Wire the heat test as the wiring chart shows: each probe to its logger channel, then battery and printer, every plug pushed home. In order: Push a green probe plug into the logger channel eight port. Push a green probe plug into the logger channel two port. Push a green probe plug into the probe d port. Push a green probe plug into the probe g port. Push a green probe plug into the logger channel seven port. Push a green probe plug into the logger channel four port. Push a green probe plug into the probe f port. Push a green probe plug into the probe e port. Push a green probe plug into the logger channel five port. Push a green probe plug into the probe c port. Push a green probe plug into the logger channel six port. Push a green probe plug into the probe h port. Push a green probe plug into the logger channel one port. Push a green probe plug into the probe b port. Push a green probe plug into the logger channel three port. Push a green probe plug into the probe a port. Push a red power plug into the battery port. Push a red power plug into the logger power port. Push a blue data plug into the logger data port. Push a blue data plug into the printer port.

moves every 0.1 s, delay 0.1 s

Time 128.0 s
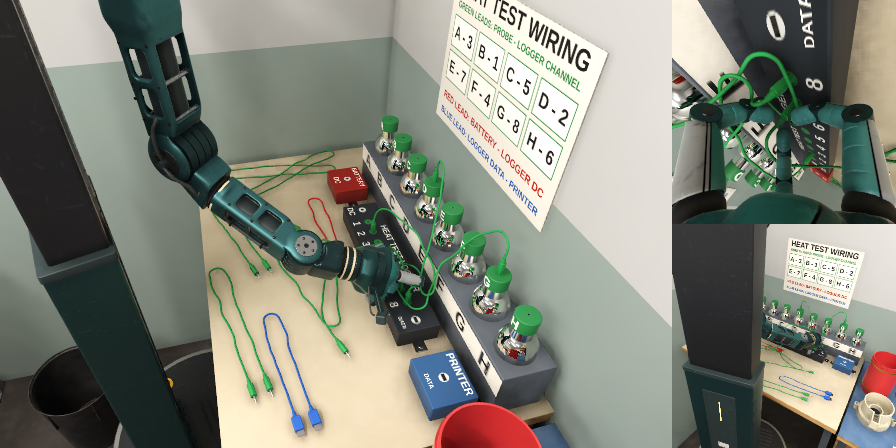C541 R537683418559568543422535552021t500480637i516509636m484509636e439614427

R487482493499498499500t500501500
R480477496494493498500
R474476502488488498500
R471480509483483498500
R472486514479478497500
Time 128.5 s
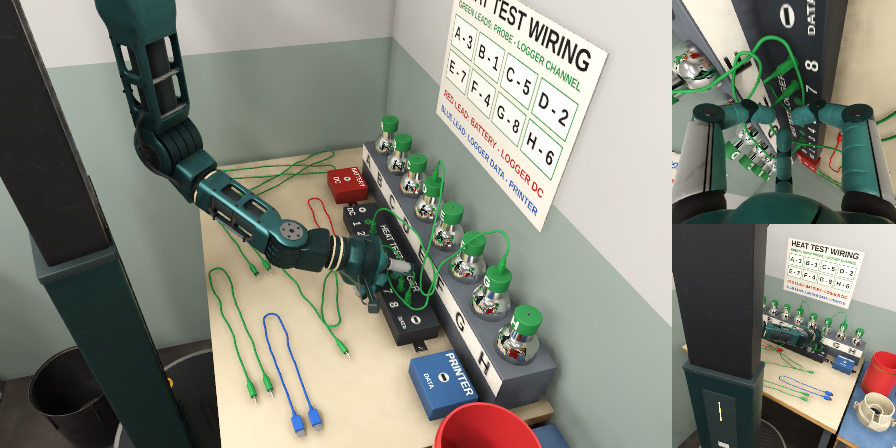C541 R525672418554574541416544532020t500481637i516509636m484509636e428613434

R475491516478476495500
R477494515478475494500
R479495515478474493500
R481496516478473493500
R482499517480472493500
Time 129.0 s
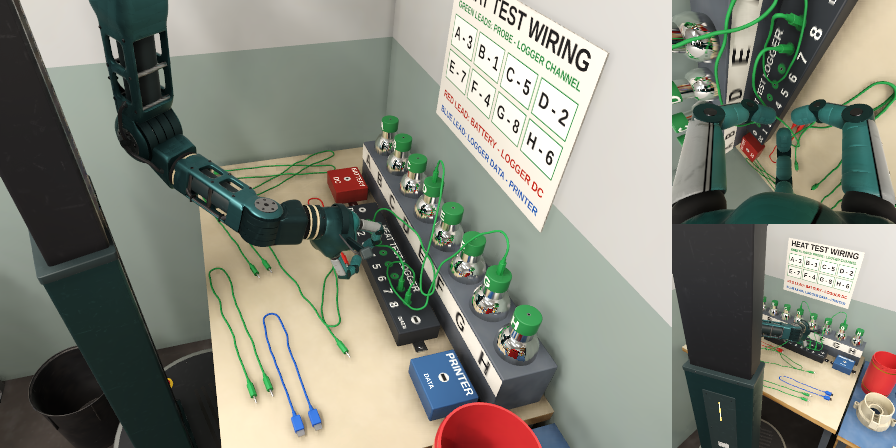C541 R513669425547583531419555477020t500481637i516509636m484509636e420611440

R483501517481471492500
R484502517482471491500
R484503517484470491500
R484505517485469492500
R484506518486469491500
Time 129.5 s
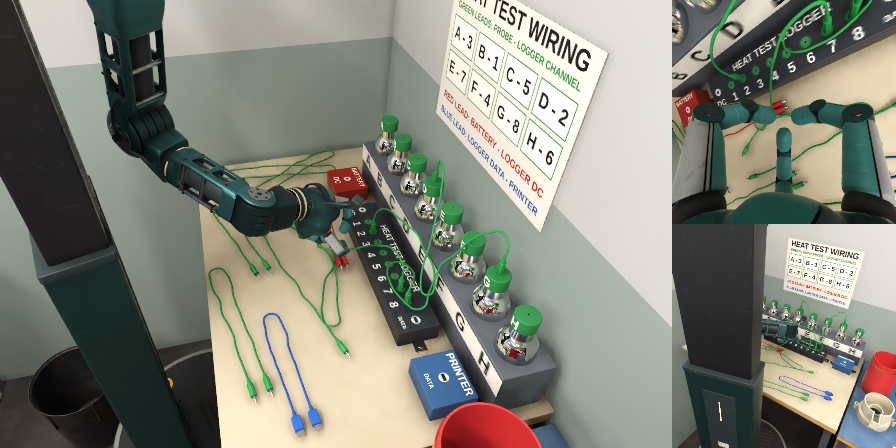C541 R504670434545585527457547423020t500481637i516509636m484509636e418611441

R483506518488469491500
R482506519490468491500
R482507520491468491500
R481507520492468491500
R480507519493469491500
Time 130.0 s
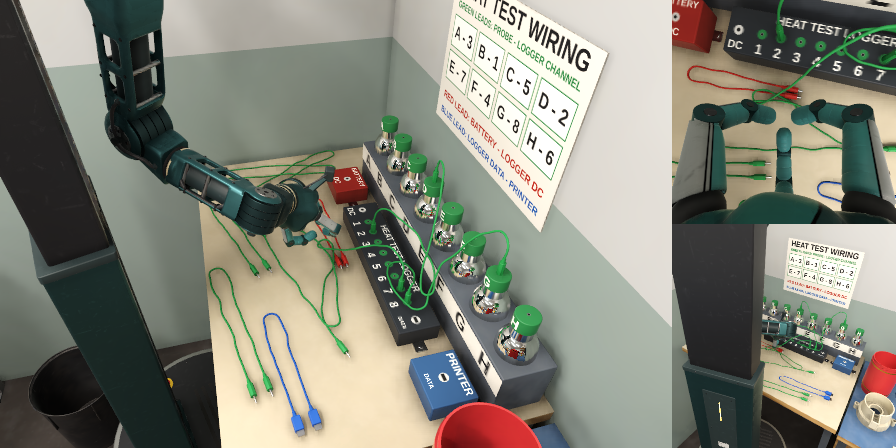C541 R494673445542583535516531406020t500481637i516509636m484509636e418611439

R480508519493469490500
R480509518493468490500
R480509518493468490500
R482508516493468489500
R483508514494467488500
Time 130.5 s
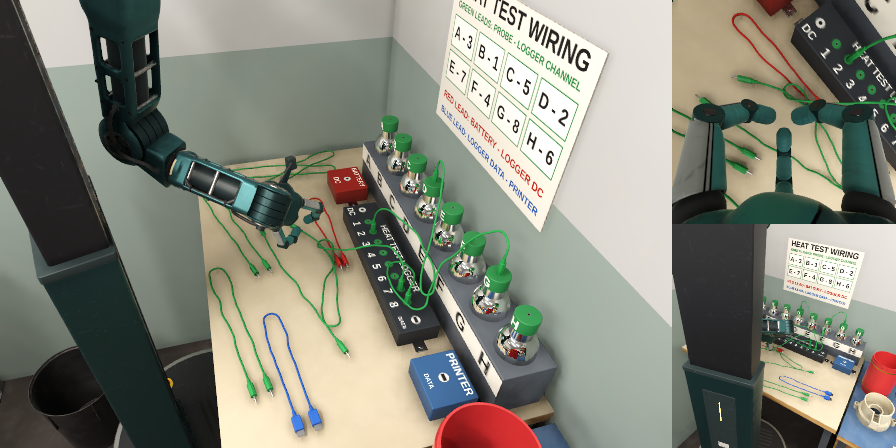C541 R483678455534581547571511430020t500481637i516509636m484509636e416611434

R485508513494467488500
R485508512494466489500
R487507510495466489500
R488507509497465489500
R489506509498465490500
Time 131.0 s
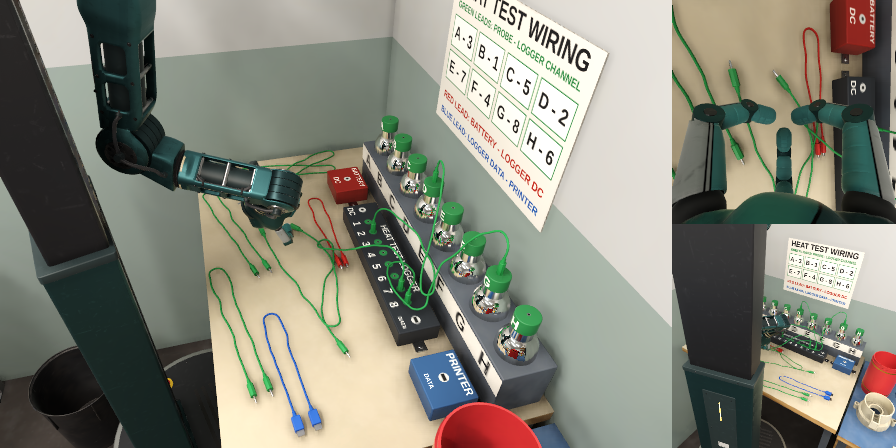C541 R473682462517580557598484493020t500481637i516509636m484509636e419612428

R488506508498464491500
R488506507498464491500
R489507507498465492500
R489508506499468495500
R489509505499472497500
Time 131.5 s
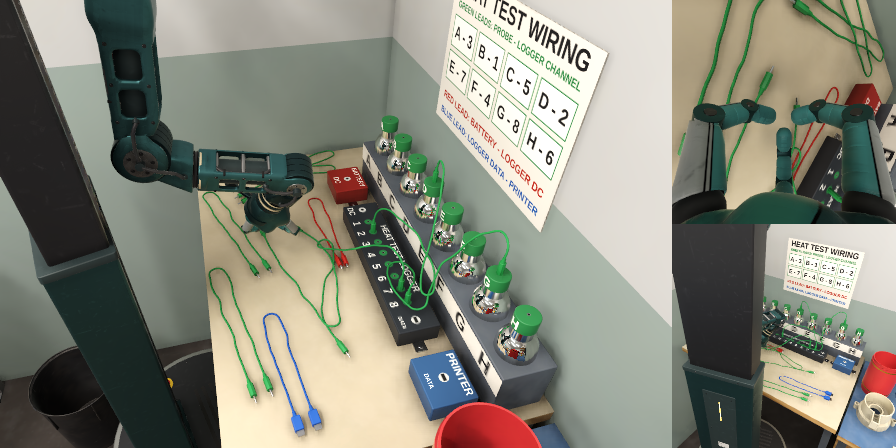C541 R467686465494581558582471549020t500481637i516509636m484509636e426613425

R490511503499479499500
R491512502499485500500
R494508502499492500500
hold
R499500500
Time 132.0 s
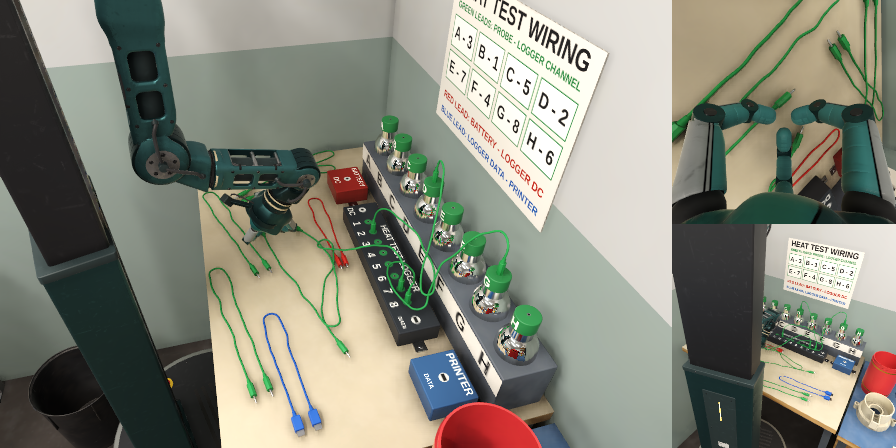C541 R462691467478582553563471572020t500481637i516509636m484509636e430613425

hold
R500501500
R499505503
R497509507
R495511510
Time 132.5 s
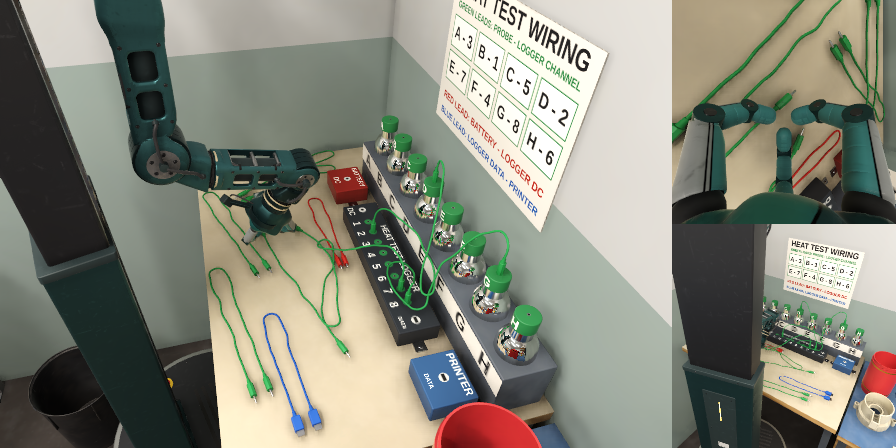C541 R461692467478582553563471572020t500481637i516509636m484509636e430613425

R495511510500499500500
R497511506
R499511502
R500509500
R500507499
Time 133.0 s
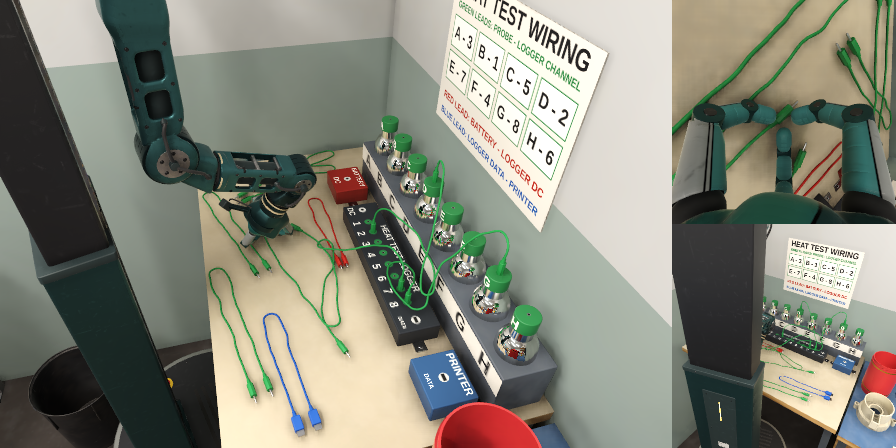C541 R460698471478582553563471572020t500481637i516509636m484509636e433613426

R501505500500500500500t500501500
hold
hold
Rt500499501
R501503500t500502501i499499501m501499501
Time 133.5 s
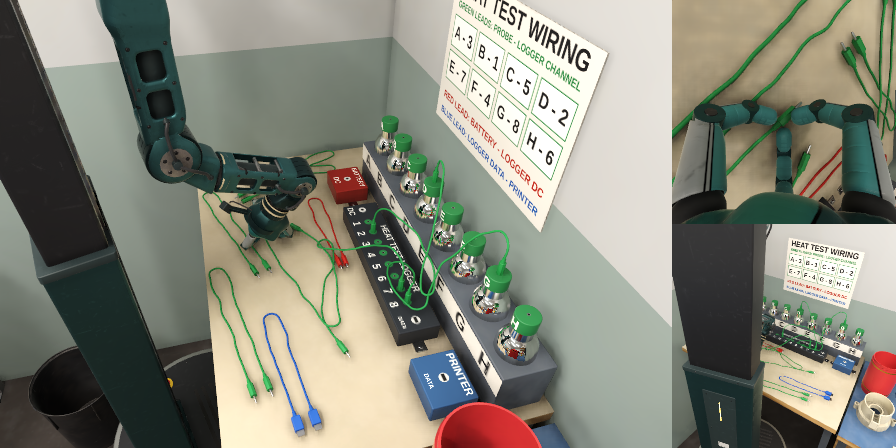C541 R460699470477582552563472572019t500482636i516509636m485509636e434613426

Rt500505501i496498501m503498501
Rt500505500i496498500
Rt500505500i495497500m504498500
Rt500505500i495497500m504497500
Ri495497500m504497500
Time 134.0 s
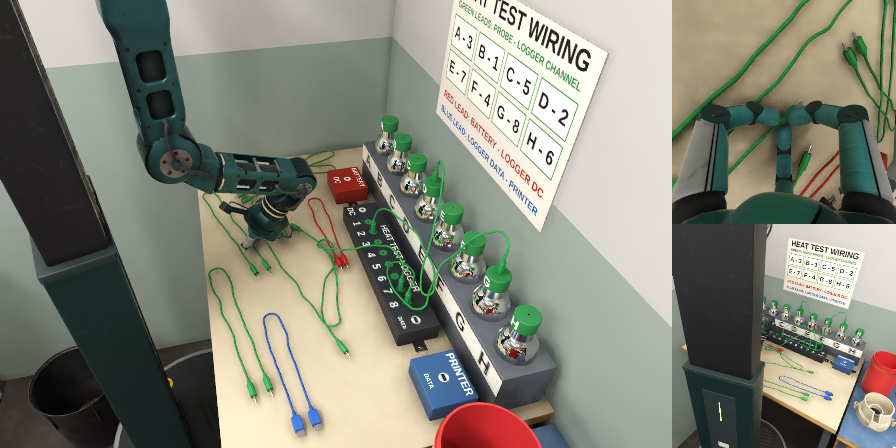C541 R460699470477582552563472572009t500487637i511506637m489507636e434614426

Rt500502500i498499500m502499500
Rt500503498i496498498m503498498
Rt500504497i494497496m506497496
hold
hold
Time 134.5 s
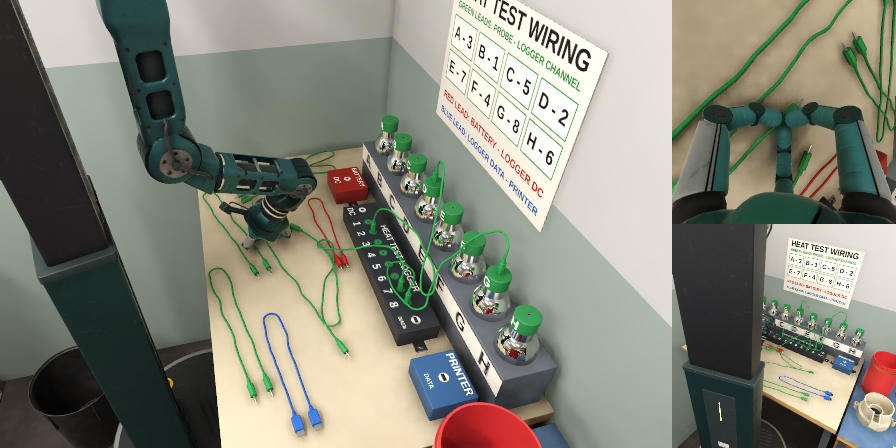C541 R460699470477582552563472572006t500488637i508505636m489506637e434614426

hold
hold
R501500502t500504497
R501497502t500505497m506496495
R501493502t500505497i497498498m506496495
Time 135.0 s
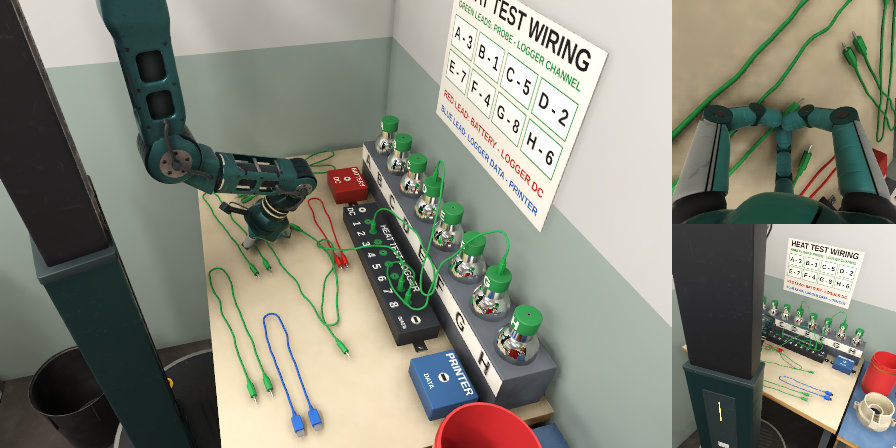C541 R460699470477582552563472572002t500489636i505503634m490506636e433614426

R500491501m507496495
R499488500t500506496i496498497m508496494
R499487499i495497497m508495494
R500485499t500507495m509495493
R500486500i494497496m510494493
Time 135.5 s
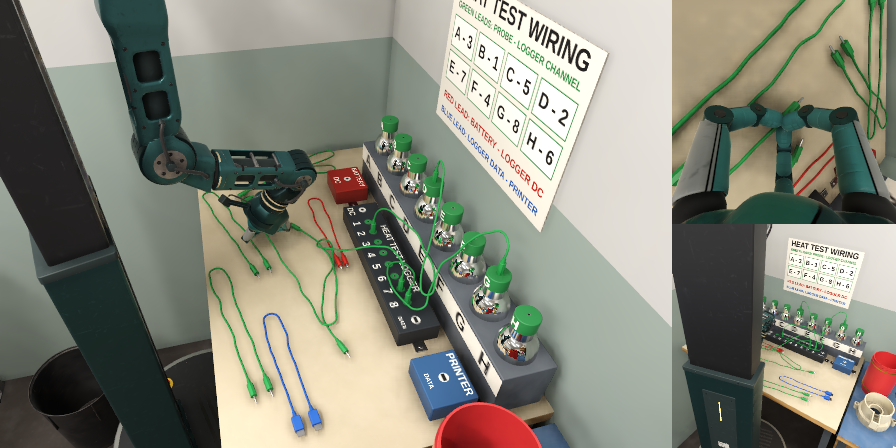C541 R460693470477582552563471572002t500489636i505503634m490506636e430613425

R500491501
Rt500509494i493496494m511494491
hold
Ri491495494m512493490
Rt500510493i491495493m513492489
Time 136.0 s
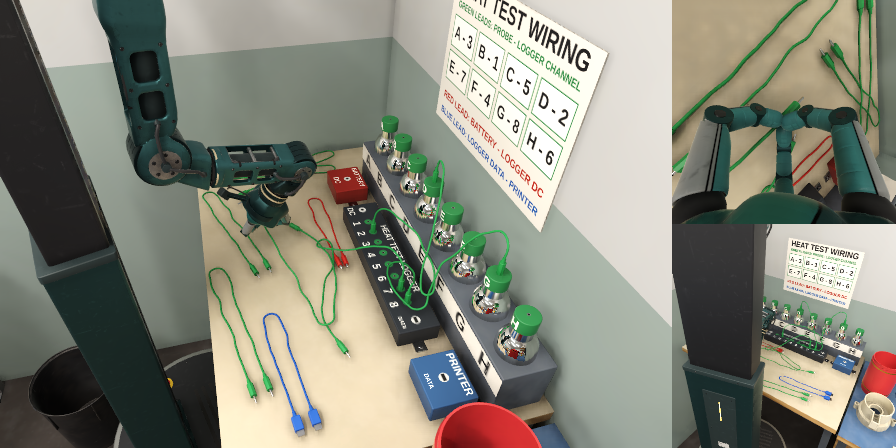C541 R460690471477582553563471572001t500490636i505503634m491505637e430613424

R501498499t500511492i490494492
R506490500499499496500m515492488
R512483499497497491500t500512491i489494491m515491487
R517482496494493486500i488493490m516491486
R521484491491491482500
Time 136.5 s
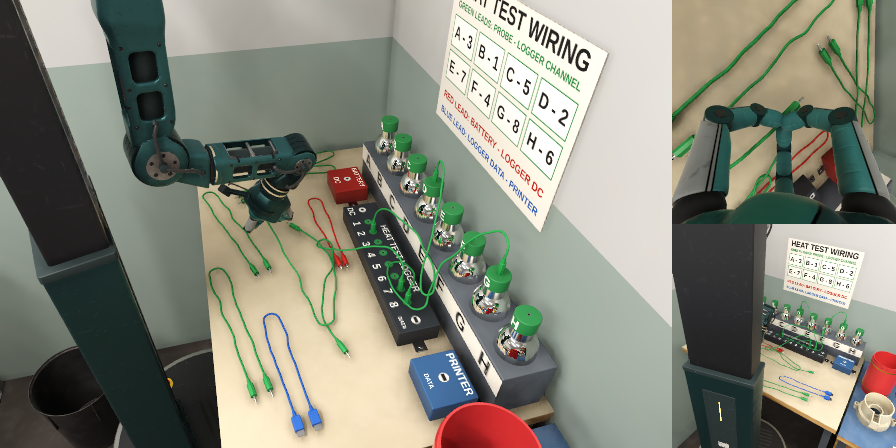C541 R464685470483585549558468575001t500490637i505503634m491505637e428613423

R526485487489490478500t500513490i487493489m517490485
R529485484488489477500
R531484482487489477500t500514489i486492487m518489483
R531483479488490478500t500515489i485492487
R530482475487490479500t500515488i485491486m519489482
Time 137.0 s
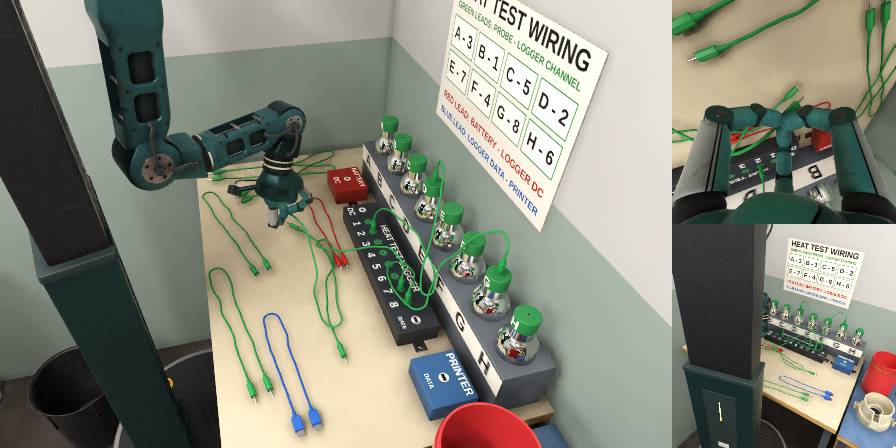C541 R480676461512595529527468591001t500490637i505503634m491505637e425612419

R529482473486490481500t500516488m520488481
R529485473484489482500t500516487i484491485m521488480
R530488474482489483500t500517486i483490484m521488479
R531492476479488484500i482490483m522487478
R531494480478488483500t500518485
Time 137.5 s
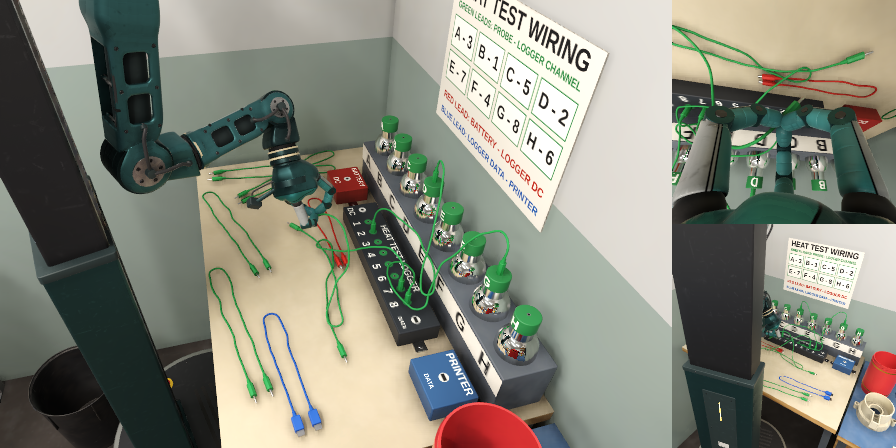C541 R498668446542590505497495600001t500490637i504503634m491505637e424612417

R532496484479488481500i481489482m523487477
R534498488481489480500t500519484i481489481m523487476
R536503495483488480500i480489480m524486475
R537508502486488481500t500520483i480488479m524486474
R535516507491490486500i479488478m525486473
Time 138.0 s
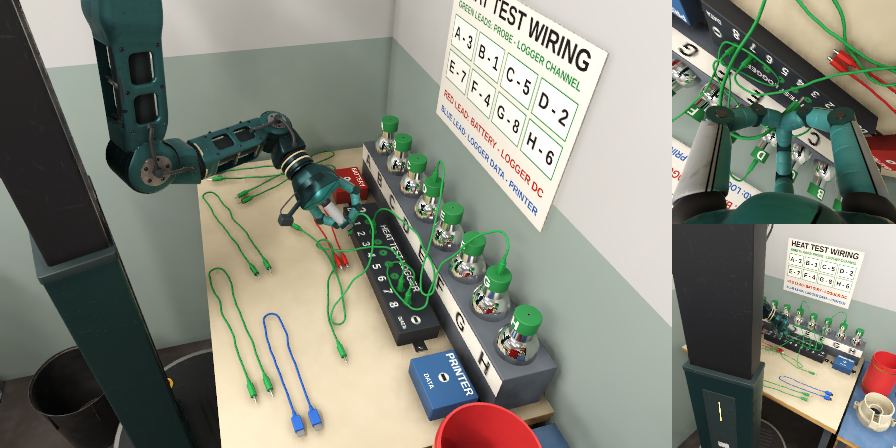C541 R516667440569572491482529594001t500490637i504502634m491505637e427613419

R533522509496493492500t500521482
R526525508498496496500i478488477m526485472
R517523505t500521481m526485471
R508514502i478487476
R502505500t500522481
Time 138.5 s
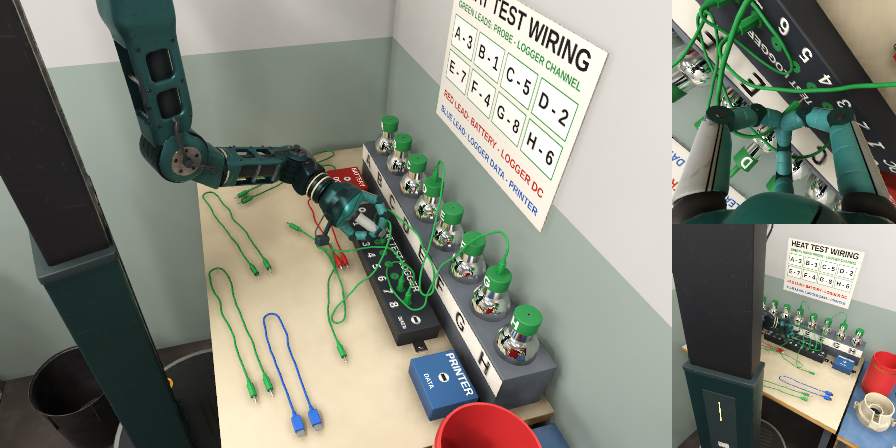C541 R530677444578563494477538590000t500490637i504502634m491505638e437614428

R500501499t500520482i479488478m525486473
Rt500517486i483490484m521488479
Rt500517487i484491485m521488480
R500501500
R499503500501500501500
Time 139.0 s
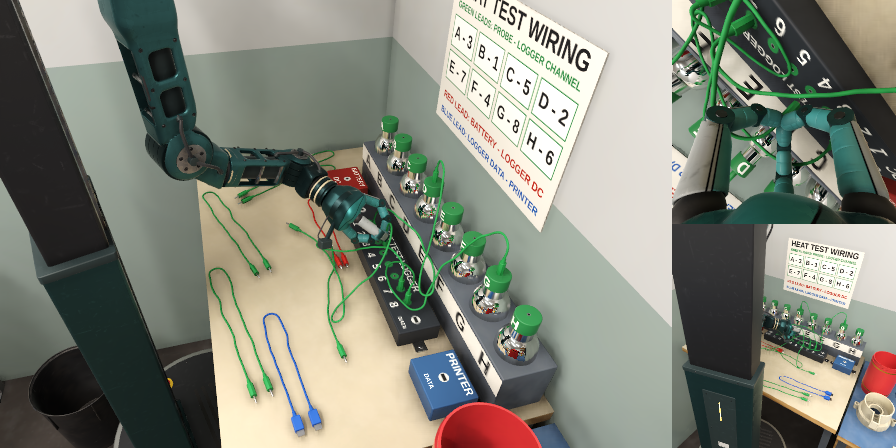C541 R530677444578563494477537590000t500490638i504502635m491505638e437614428

R499504500
R499505500
R500506500
R500508500
R500509500
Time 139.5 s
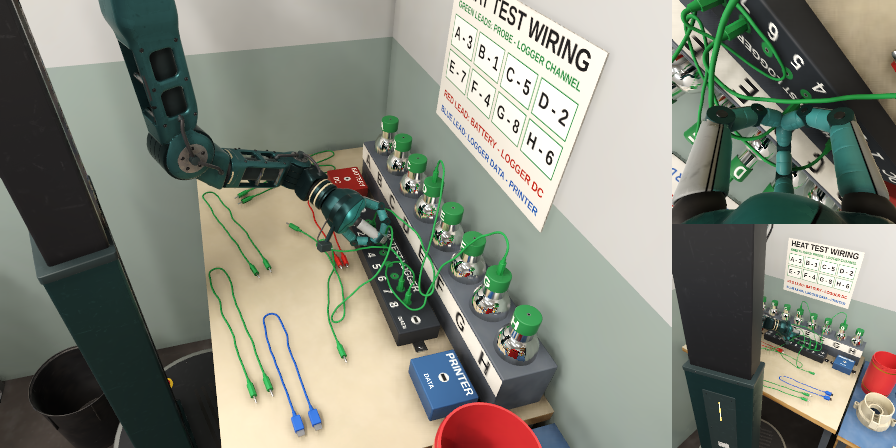C541 R530680444577563494477537590000t500490638i504502635m491505638e438614429

hold
R500503500500499501500t500518485i483490483m522487478
Rt500520483i481489480m524486475
Rt500521481i479488477m526485472
R500501500t500522480i478487475m527485470
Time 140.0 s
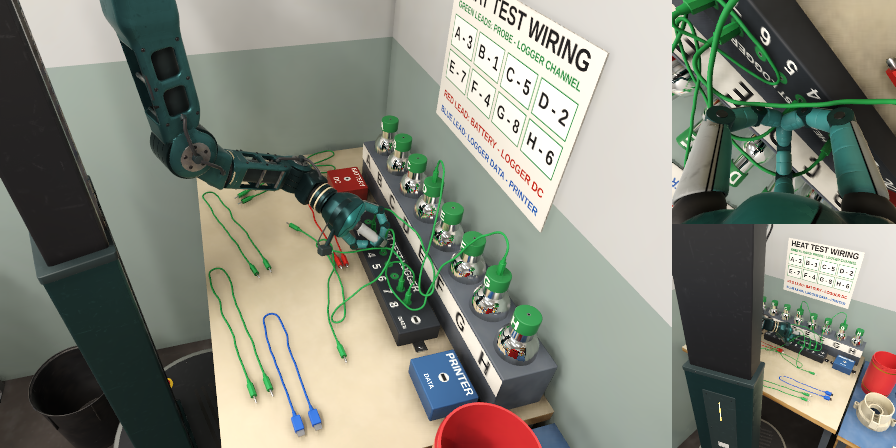C541 R530682444577564495476536590000t500490638i504502635m491505638e439614430

hold
R500505500
R500509500
R499512500
R499514499i478487476
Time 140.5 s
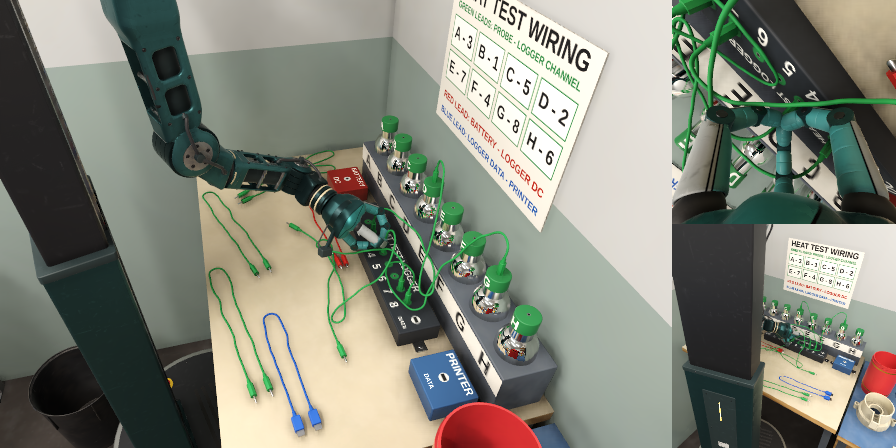C541 R530684444577563495476537590000t500490638i504502635m491505638e440613431

R500511500
R500510500
R500506500500500503500
R500502500
R500499500
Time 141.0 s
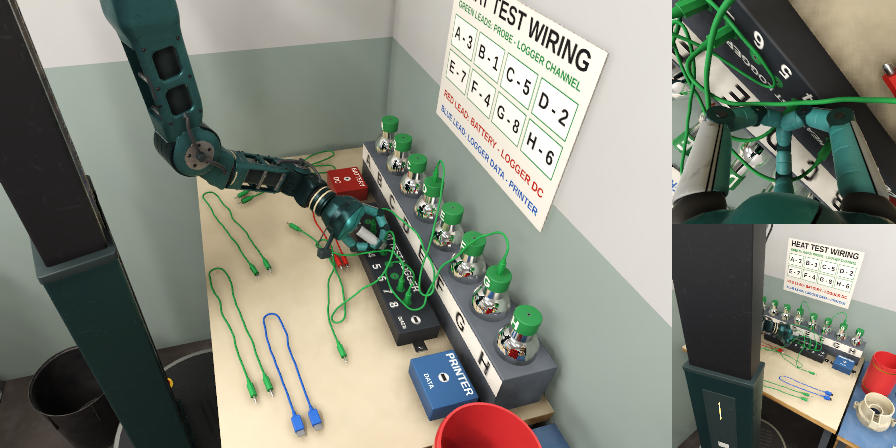C541 R530684444577564495476536590000t500490638i504502635m491505638e440614431

R500498500
R500497500
Rt500519483i481489480m524486475
Rt500519484i481489481m523487476
Rt500521482i479488478m525486473
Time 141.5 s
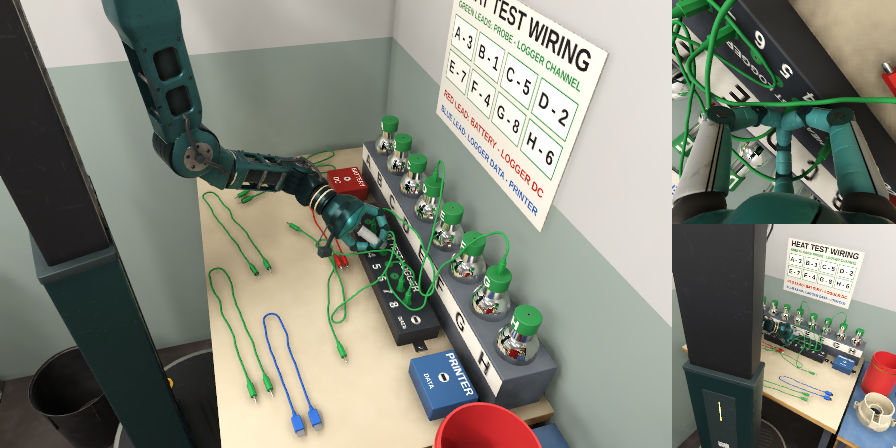C541 R530683444576565495476536590000t500490638i504502635m491505638e440614430

Rt500522480i477487475m527485470
R500499500
hold
Rt500522480
Rt500521482i479488477m525485472
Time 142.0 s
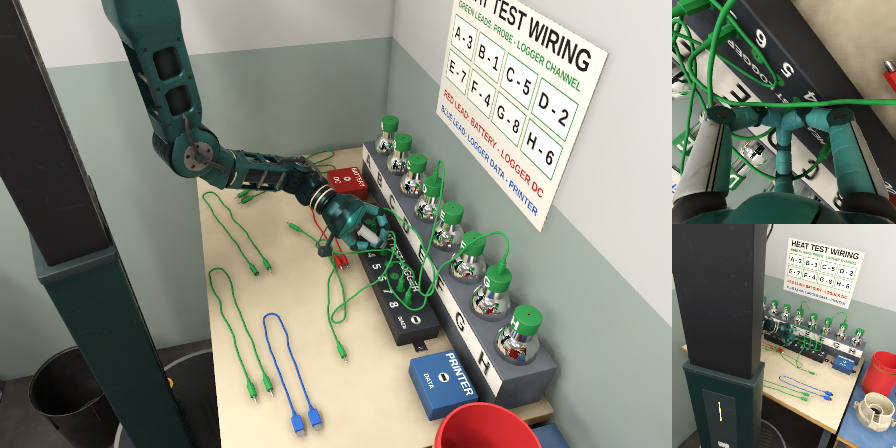C541 R530683444576564495476536590000t500490638i504502635m491505638e440614430

Rt500520482i479488478m525486473
Rt500514487i486492485m518489481
R500500500t500502495i500500496m505497492
Rt500492499i510506501m494503498
R500500500t500491500i511507502m492504499
Rt500491501m492505500
Rt500496500m495503501
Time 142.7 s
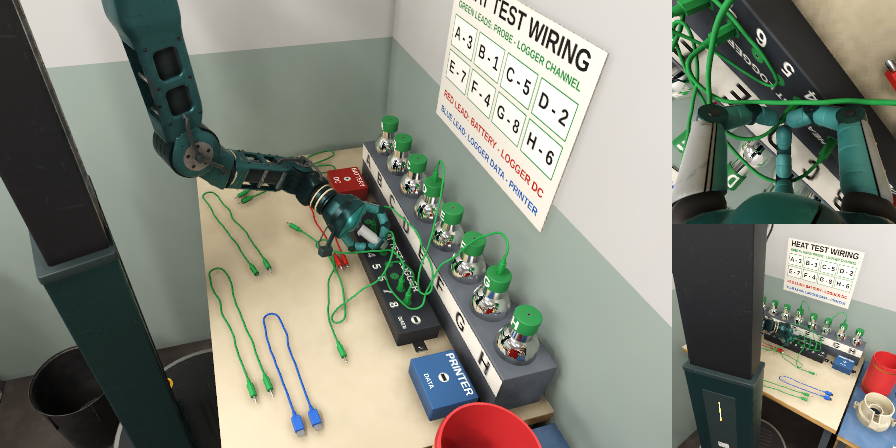C541 R530683444576564495476536590017t500482637i514508636m485508636e440613430

Rt500499499m499501500
Rt500501500i502501501
Ri503502501
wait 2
R498498500
R491489501i504502502
